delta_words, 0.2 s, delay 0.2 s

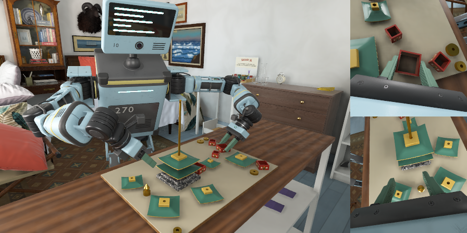R -93 351 661, 49 75 45, 68 0 -73, 65. L 247 446 982, -64 74 -21, -31 0 95, 49. Base. Camera 477, 1 29 96, 100 -2 0

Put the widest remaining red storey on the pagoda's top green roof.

R right 0 L left 1 up 28 near 2 tipaway 0 close 7 B500500500
